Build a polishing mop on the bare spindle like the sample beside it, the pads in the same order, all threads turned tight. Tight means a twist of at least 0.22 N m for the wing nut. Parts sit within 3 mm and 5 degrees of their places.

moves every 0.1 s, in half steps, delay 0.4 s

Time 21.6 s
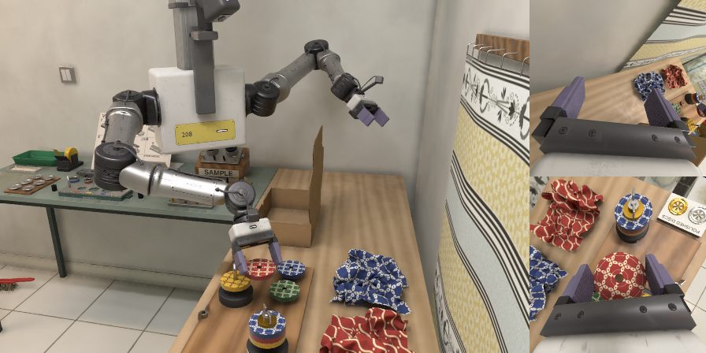C519 R498633477531573439410500456079e407581512 L597577609554555436434480427094e556529715

R477516524
R491526509500498500500
R498520504
hold
R500500500
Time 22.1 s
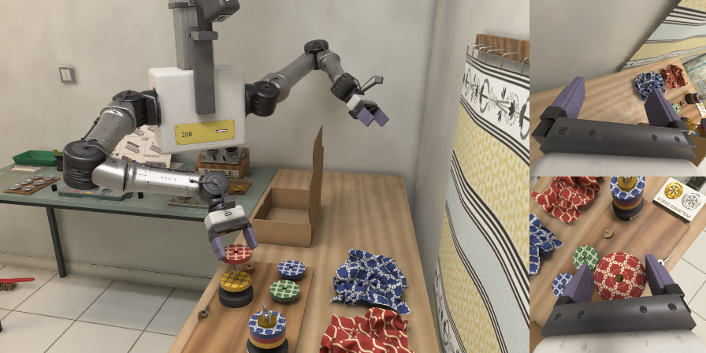C519 R484632491537573443416500446079e388579510 L596577609554555436435480427094e556529715

hold
R500502500
R501504498
R502508496
R502510496
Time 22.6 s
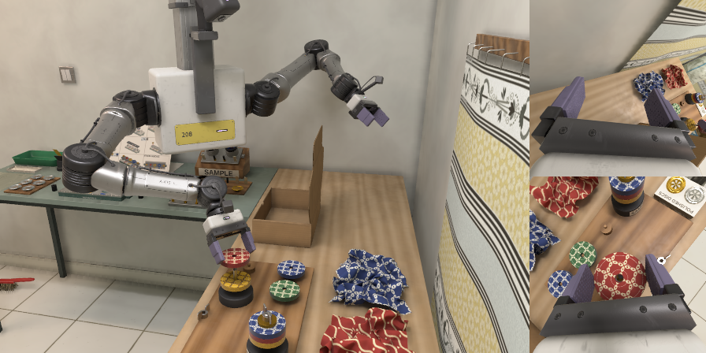C519 R483635492538573443416500445079e387581511 L597577609554555437435480427094e556529715

R500512500
R500512500
R500512500
R500510500
R500506500
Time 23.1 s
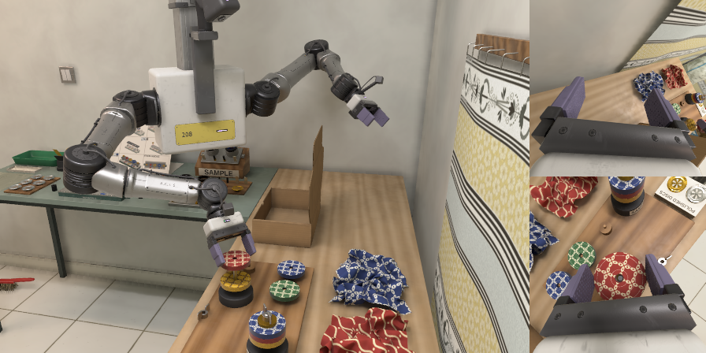C519 R483637491538573443416500445079e387582511 L597577609554555437435480427094e556529715

hold
hold
R500512500
R500526500
R500536500
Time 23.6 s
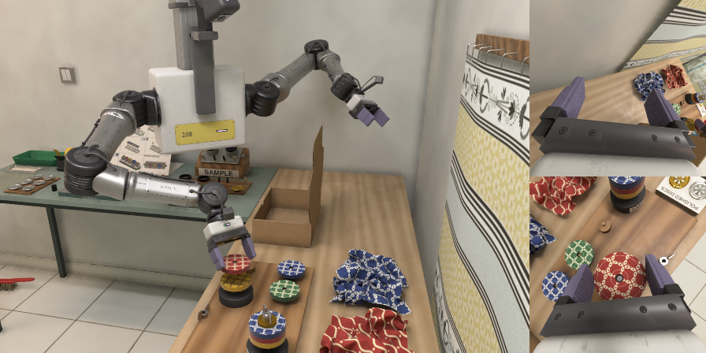C519 R483640492538573443416500445079e388584511 L597577609554555437435480427094e556529715

R500536500
R500534500
R500526500500500500515
R500514500
hold
hold
